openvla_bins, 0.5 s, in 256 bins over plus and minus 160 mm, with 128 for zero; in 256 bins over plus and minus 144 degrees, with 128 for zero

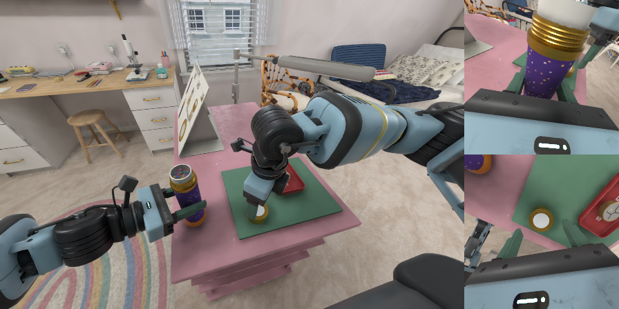R 71 118 395, 0 74 67, 54 -57 63, 80. L -93 105 395, 80 -18 58, 57 56 -60, 54. Base. Head -15 42. Camera 434, 0 -74 -67

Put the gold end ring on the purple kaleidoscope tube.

127 150 147 128 128 128 172 128 128 128 128 128 128 104 128 128 128 128 128
